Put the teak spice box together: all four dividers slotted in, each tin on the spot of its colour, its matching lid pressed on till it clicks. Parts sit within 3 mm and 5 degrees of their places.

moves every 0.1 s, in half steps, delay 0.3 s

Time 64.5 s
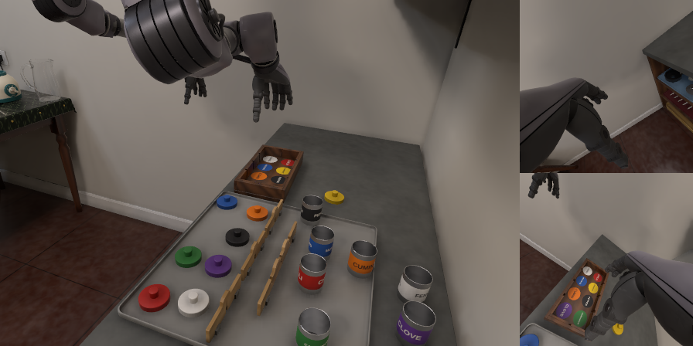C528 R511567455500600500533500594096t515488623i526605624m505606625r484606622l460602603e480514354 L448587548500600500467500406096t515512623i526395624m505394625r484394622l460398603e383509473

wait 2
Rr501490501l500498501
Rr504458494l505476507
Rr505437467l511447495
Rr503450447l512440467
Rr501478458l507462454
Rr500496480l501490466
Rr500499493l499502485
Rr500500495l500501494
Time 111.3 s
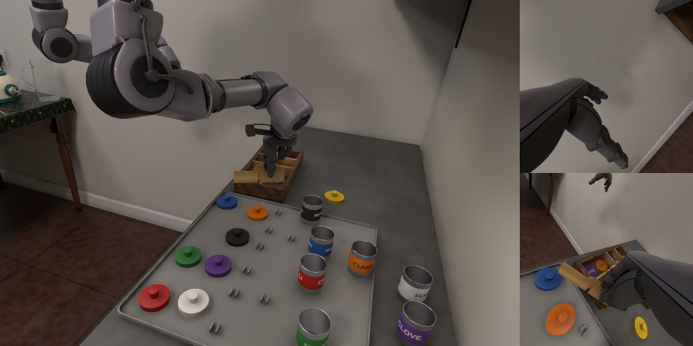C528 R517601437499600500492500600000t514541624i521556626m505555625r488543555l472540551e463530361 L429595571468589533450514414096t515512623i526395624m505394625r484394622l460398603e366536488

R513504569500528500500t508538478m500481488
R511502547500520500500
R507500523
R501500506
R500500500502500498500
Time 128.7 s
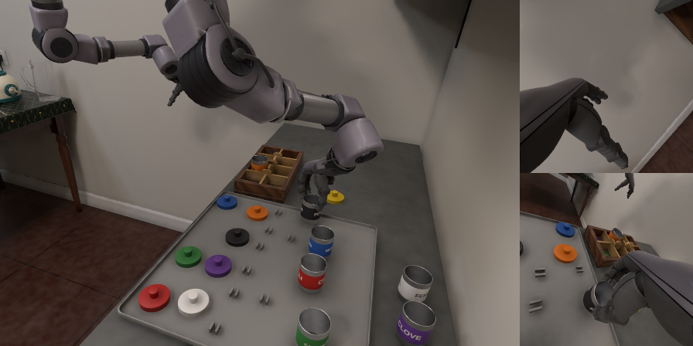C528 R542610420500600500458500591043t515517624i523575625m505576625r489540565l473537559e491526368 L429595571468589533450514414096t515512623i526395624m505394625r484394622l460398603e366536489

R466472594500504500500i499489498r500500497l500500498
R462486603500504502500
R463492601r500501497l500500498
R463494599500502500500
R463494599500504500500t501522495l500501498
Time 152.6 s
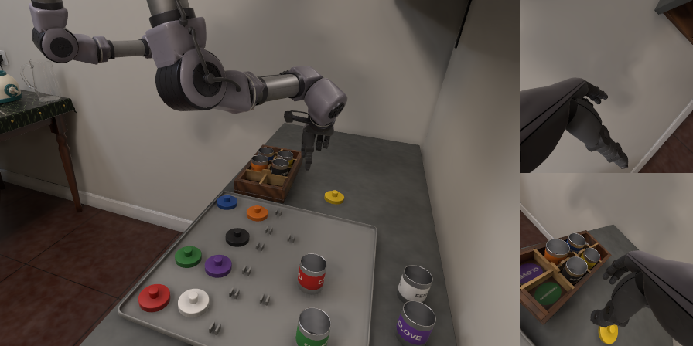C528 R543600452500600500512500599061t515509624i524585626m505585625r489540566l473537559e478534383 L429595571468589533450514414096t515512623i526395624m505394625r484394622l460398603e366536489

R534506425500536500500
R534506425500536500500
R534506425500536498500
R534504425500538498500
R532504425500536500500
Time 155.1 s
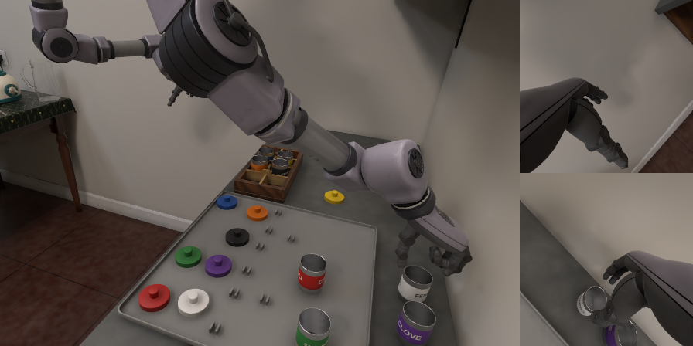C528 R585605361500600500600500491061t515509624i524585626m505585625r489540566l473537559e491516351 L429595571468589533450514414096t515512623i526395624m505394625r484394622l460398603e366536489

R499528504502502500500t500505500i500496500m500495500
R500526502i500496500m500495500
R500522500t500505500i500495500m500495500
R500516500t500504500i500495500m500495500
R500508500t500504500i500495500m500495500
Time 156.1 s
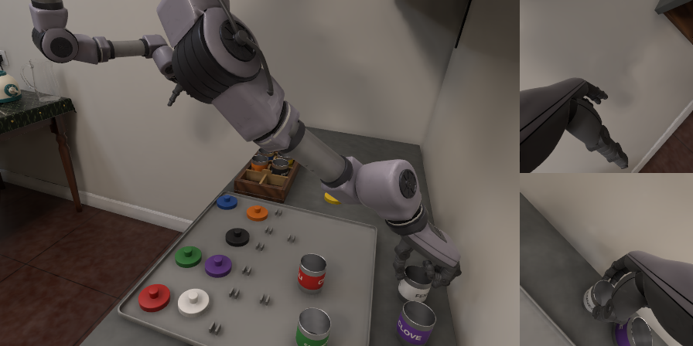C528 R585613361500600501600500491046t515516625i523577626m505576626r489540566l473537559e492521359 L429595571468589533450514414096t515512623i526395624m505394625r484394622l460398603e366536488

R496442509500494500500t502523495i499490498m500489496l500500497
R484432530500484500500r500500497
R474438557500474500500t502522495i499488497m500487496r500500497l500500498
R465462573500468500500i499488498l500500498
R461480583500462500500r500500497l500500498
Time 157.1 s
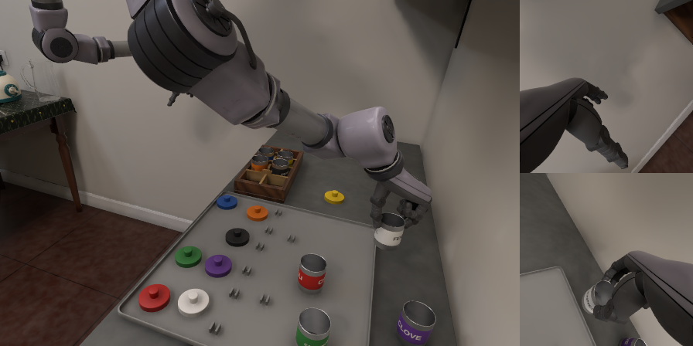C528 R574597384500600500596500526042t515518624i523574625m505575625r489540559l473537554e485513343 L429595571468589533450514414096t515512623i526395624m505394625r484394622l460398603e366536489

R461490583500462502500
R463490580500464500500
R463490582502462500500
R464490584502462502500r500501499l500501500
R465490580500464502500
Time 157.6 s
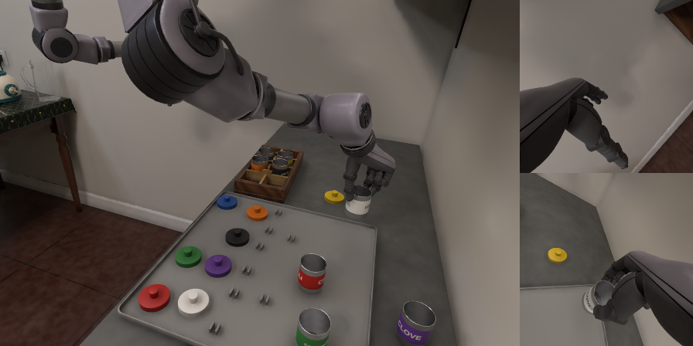C528 R565594404500600500583500556042t515518624i523574625m505575625r488542557l473539551e481518347 L429595571468589533450514414096t515512623i526395624m505394625r484394622l460398603e366536488

R463490580500464500500
R461490583500462500500
R463490580500462502500
R463490582500462502500
R465492580500464500500
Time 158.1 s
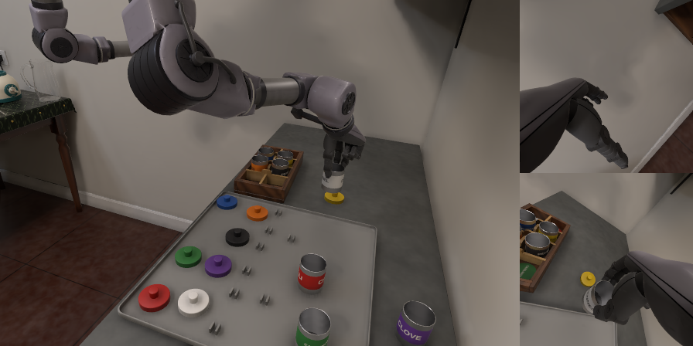C528 R553592428501600500556500583042t515518624i523574625m505575625r488543556l472540551e478526358 L429595571468589533450514414096t515512623i526395624m505394625r484394622l460398603e366536488

R463490580500464500500
R463490580500462500500
R463490582500462502500
R463490580500464502500
R463490580500464500500
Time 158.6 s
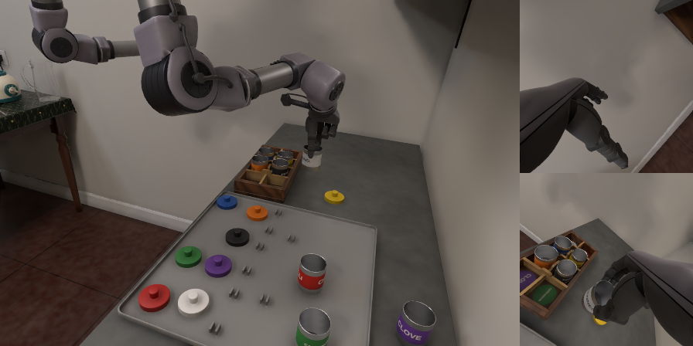C528 R543589451501600500523500597042t515518624i523574625m505575625r488543556l472540551e476533376 L429595571468589533450514414096t515512623i526395624m505394625r484394622l460398603e366536488

R463492580500464500500
R463490582500464500500
R463490582500462500500
R463490580500462502500
R463490580500464500500
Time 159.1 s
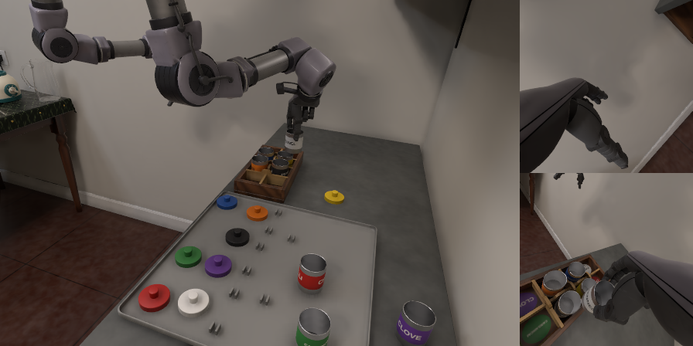C528 R532587473500600500488500599042t515518624i523574625m505575625r488543556l472540551e474536399 L429595571468589533450514414096t515512623i526395624m505394625r484394622l460398603e366536488

R465492580500464500500
R467506573500468500500
R473524561500472500500
R482538537500482500500
R491544516
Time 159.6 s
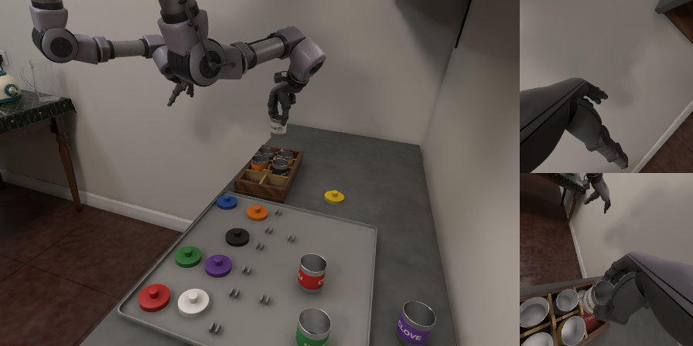C528 R522585496500600500454500589042t515518624i523574625m505575625r488543556l472540551e474532424 L429595571468589533450514414096t515512623i526395624m505394625r484394622l460398603e366536488

R498530502
R500510498500500500500
hold
hold
R500520500
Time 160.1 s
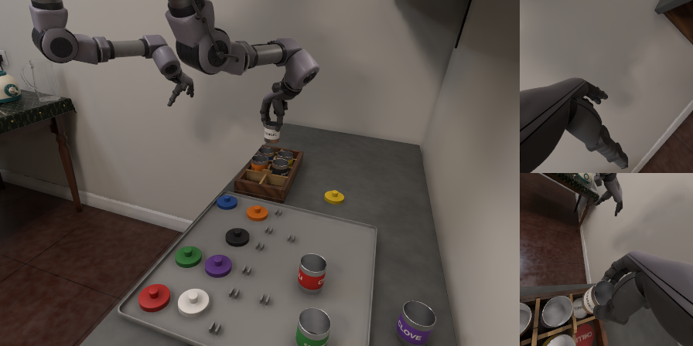C528 R519593503500600500444500583042t515518624i523574625m505575625r488543556l472540551e476528434 L429595571468589533450514414096t515512623i526395624m505394625r484394622l460398603e366536488

R500542500
R502550498
R502550500
R500548500
R500538500t502517497i499491499m500491498
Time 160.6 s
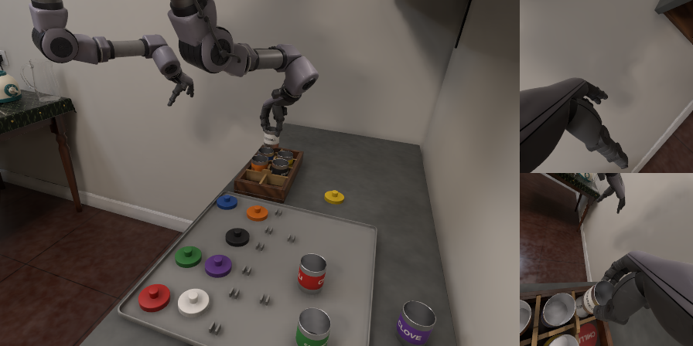C528 R519599503500600500444500583042t515518624i523574625m505575625r488543556l472540551e477527434 L429595571468589533450514414096t515512623i526395624m505394625r484394622l460398603e366536489

R500528500t501506499i500497499m500497499
R500518500t500499500i500501500m500501500
R500510500
Ri500501500m500501500
R500500500t500499500i500501500m500501500
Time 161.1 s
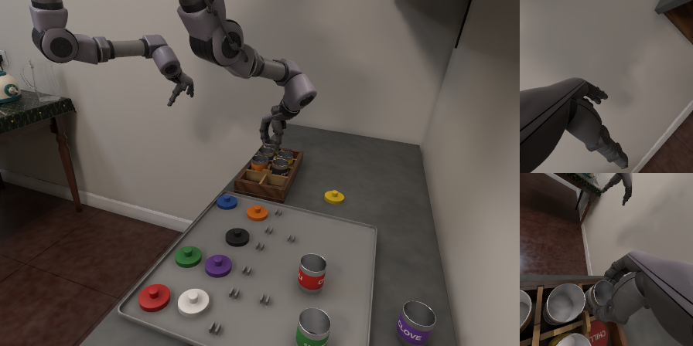C528 R519610503500600500444500583043t515517624i523575625m505575625r488543556l472540551e483524437 L429595571468589533450514414096t515512623i526395624m505394625r484394622l460398603e366536488

Rt500498500i500503500m500503500
Rt500494500i501507500m500506500r500499503l500499502
R500484498t500495500r500497506l500498505
R500456492500498500500t500497500r500497507l501498506
R503446469500494500500i500501500r500499506l500499505
R507454439500488500500t500498500i500502500m500502500r500500504l500500503
R511472413500484502500m500502500r500500503l500500502
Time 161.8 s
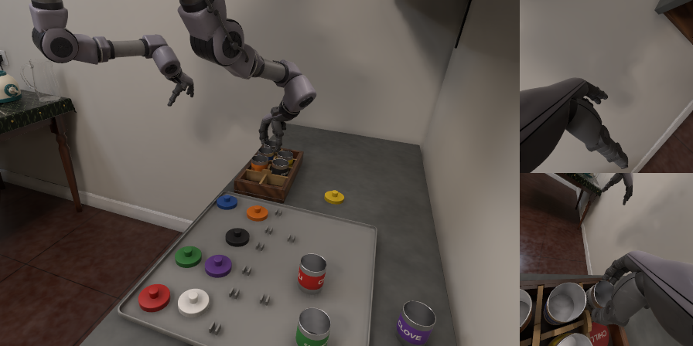C528 R519609502500600500444500583056t515511624i524582626m505582626r488542558l473539553e482524437 L429595571468589533450514414096t515512623i526395624m505394625r484394622l460398603e366536489

R514490396498480502500t500499500
R514504388498480500500
R513506386500480500500
R512506389500480502500
R514506388498478502500
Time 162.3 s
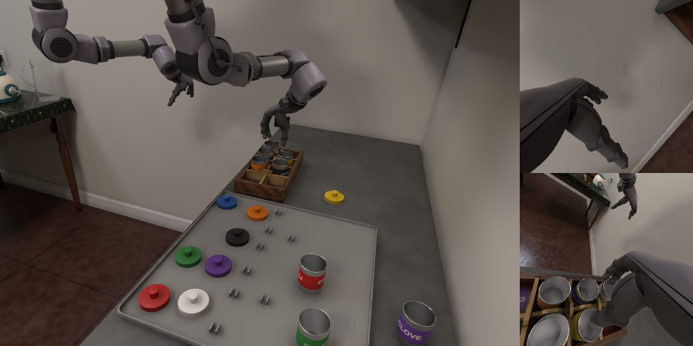C528 R521599485500600500435500576061t515509624i524585626m505584625r489540566l473538559e478532421 L429595571468589533450514414096t515512623i526395624m505394625r484394622l460398603e366536489

R515506392498480500500
R514506390500480500500
R514506388500480500500
R514506390498478500500
R514506390498478500500
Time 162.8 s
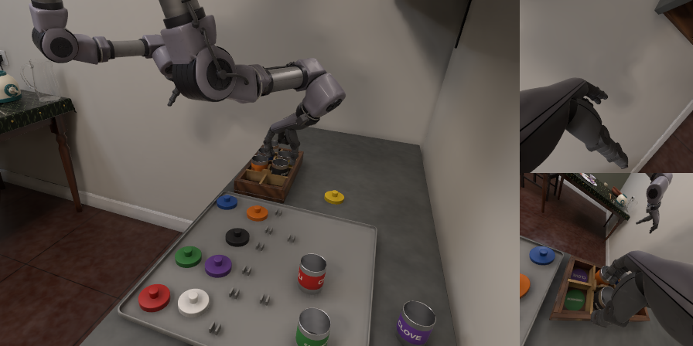C528 R525601455500600500422500562061t515509624i524585625m505584625r489540566l473538559e482534398 L429595571468589533450514414096t515512623i526395624m505394625r484394622l460398603e366536489

R513504393500480502500
R513504393500482500500
R513506393500480500500
R512506391500480500500
R514506388498480500500
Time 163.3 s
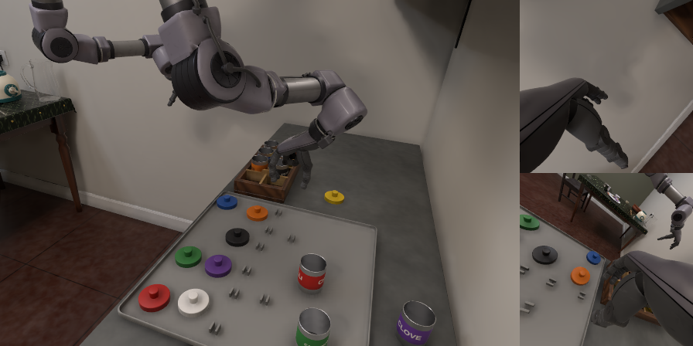C528 R528602424500600500411500545061t515509624i524585625m505584625r489540566l473538559e487530376 L429595571468589533450514414096t515512623i526395624m505394625r484394622l460398603e366536489

R513504393498480500500
R513504393500480500500
R515506392500480500500
R514506390498480500500
R511504403498482500500
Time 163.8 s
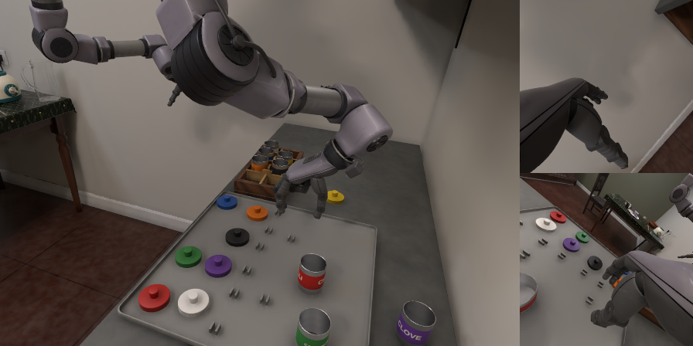C528 R532603394500600500404500527061t515509624i524585625m505584625r489540566l473538559e492521359 L429595571468589533450514414096t515512623i526395624m505394625r484394622l460398603e366536489

R508502426500486500500
R506502454500490500500
R502502481
hold
R500500500
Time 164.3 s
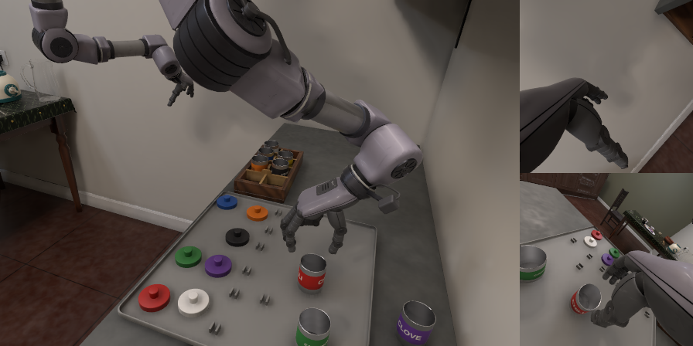C528 R535604369500600500401500512061t515509624i524585625m505584625r489540566l473538559e495514351 L429595571468589533450514414096t515512623i526395624m505394625r484394622l460398603e366536489

hold
R500506500
R500518502
R500526502t500504500i500497500m500496500
R500526502t500506500i500495500m500495500
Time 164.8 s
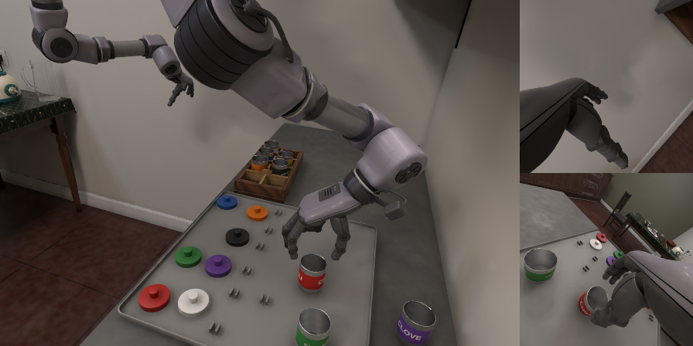C528 R536605365500600500400500509061t515509624i524585625m505584625r489540566l473538559e495513351 L429595571468589533450514414096t515512623i526395624m505394625r484394622l460398603e366536489

R500522502m500495500
R498518500t500504500i500495500m500495500
R500512500t500504500i500495500m500495500
Rt500504500i500495500m500495500
Rt500504500i500495500m500495500
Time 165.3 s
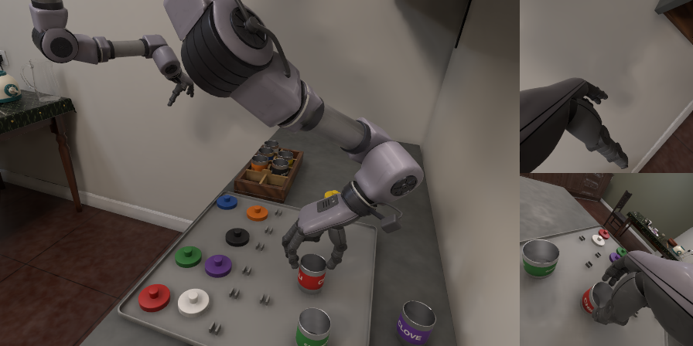C528 R536611365500600500400500509051t515514624i523580625m505579626r489540566l473538559e496518357 L429595571468589533450514414096t515512623i526395624m505394625r484394622l460398603e366536488

Ri500498499m500498499
Rt501512498i500495499m500495498r500500498l500500498
R500484502t501521496i499492498m500492497r500500497
R501456506500502500500t502522495i499490498m500491497l500500497
R501434520500506500500t502522495i499488498m500489497r500500497
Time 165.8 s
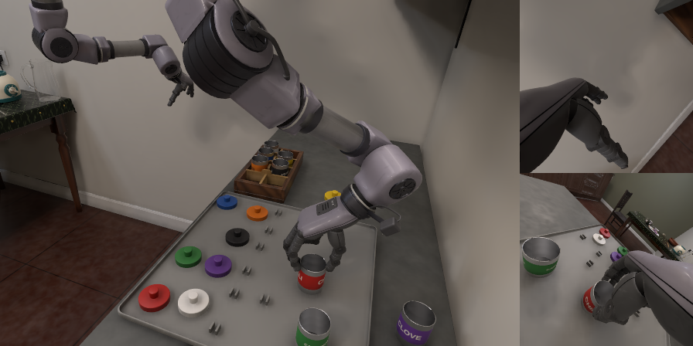C528 R536612365500600500400500509045t515516625i523576625m505575625r489540566l473538559e496518359 L429595571468589533450514414096t515512623i526395624m505394625r484394622l460398603e366536488

R500426547500512500500r500500497l500500498
R498438572500518500500l500500498
R498460593502522500500r500500497l500500498
R499478605502524502500
R500488607500524502500r500501497l500501498
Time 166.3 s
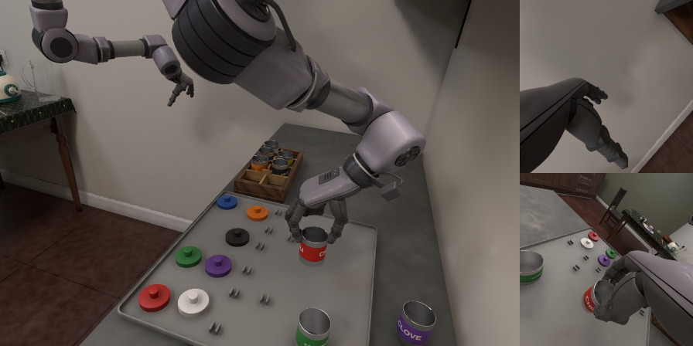C528 R536598372501600499401501515042t515518624i523575625m505575625r489540561l473538555e496511348 L429595571468589533450514414096t515512623i526395624m505394625r484394622l460398603e366536489

R499490605500524500500
R499490605502526500500
R499490605502526500500r500501499l500501498
R500490607500526500500
R499490605500524500500
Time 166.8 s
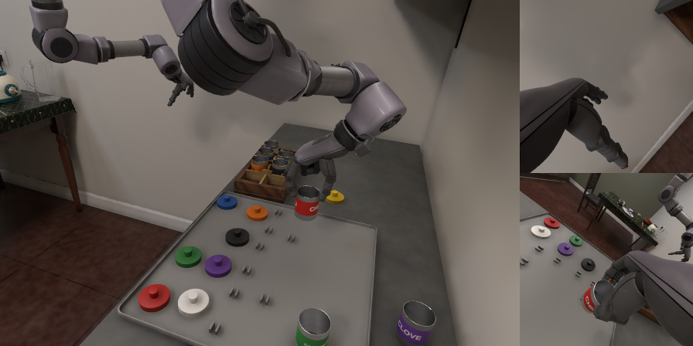C528 R535593398500600500406500535042t515518624i523575625m505575625r488541557l473539553e495516355 L429595571468589533450514414096t515512623i526395624m505394625r484394622l460398603e366536488

R499488603502524500500
R499488603502524500500r500501499l500501500
R500490607500524500500
R500490607500526500500
R499490605500526500500
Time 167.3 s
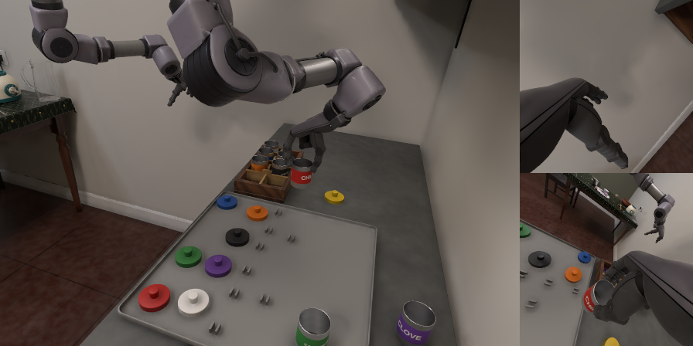C528 R535590426500600500417500556042t515518624i523575625m505575625r488542556l472539551e493526371 L429595571468589533450514414096t515512623i526395624m505394625r484394622l460398603e366536488

R499490603500524500500
R498490607502524500500
R499488603502524498500
R501490602500524498500
R500488607500526500500
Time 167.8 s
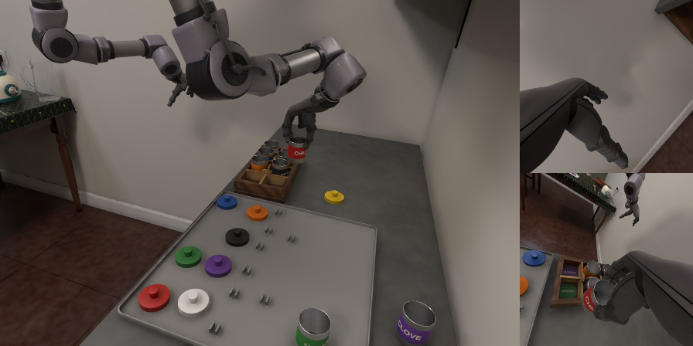C528 R535587459500600500435500576042t515518624i523575625m505575625r488543555l472540551e489532395 L429595571468589533450514414096t515512623i526395624m505394625r484394622l460398603e366536488

R500488607502526500500
R497500597502524498500
R498518582500518498500
R499532558500512500500
R501542531502508500500
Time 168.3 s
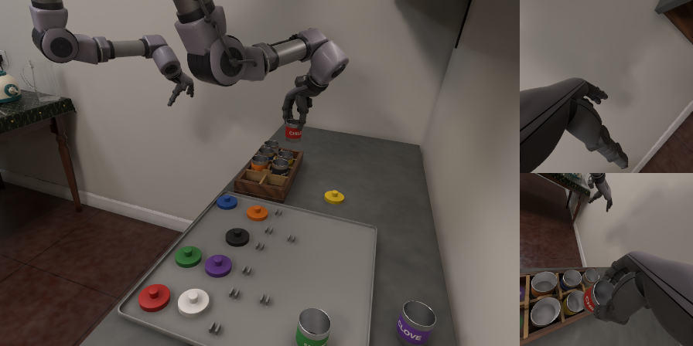C528 R535584488500600500455500589042t515518624i523575625m505575625r488543555l472540551e485531418 L429595571468589533450514414096t515512623i526395624m505394625r484394622l460398603e366536488

R500538508
R500520500
hold
hold
hold
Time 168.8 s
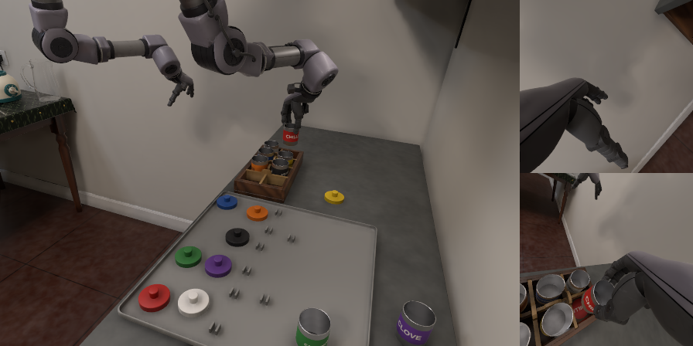C528 R534593498500600500463500593042t515518624i523575625m505575625r488543555l472540551e485527429 L429595571468589533450514414096t515512623i526395624m505394625r484394622l460398603e366536488

R499520496
R501540496
R502550498
R502552500
R500548500
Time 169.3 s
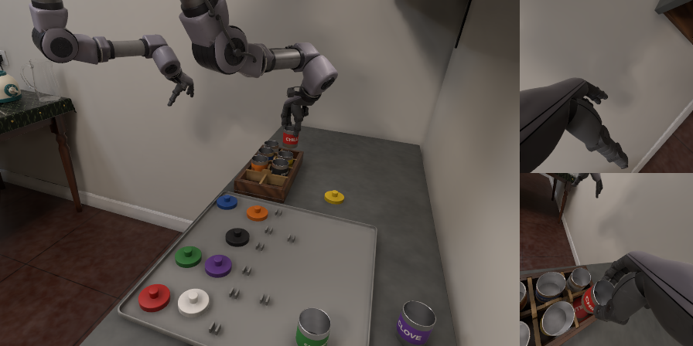C528 R534595498500600500462500593042t515518624i523575625m505575625r488543555l472540551e485527429 L429595571468589533450514414096t515512623i526395624m505394625r484394622l460398603e366536489

R500538500t502516497i499491499m500492498
R500528500t501506500i500497500m500497500
R502520498t500499500i500501500m500501500
hold
R500502500i500501500m500501500
